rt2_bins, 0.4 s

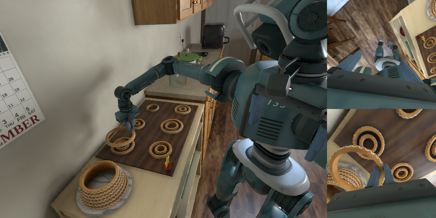R 426 -455 141, -1 1 -100, -95 -31 1, 15. L 244 153 470, 0 0 -100, 0 -100 0, 110. Base. Camera 552 310 715, -33 -78 -53, -90 43 -7

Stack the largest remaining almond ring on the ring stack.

0 183 182 137 127 128 157 233 128 128 128 128 128 128 0 128 128 128
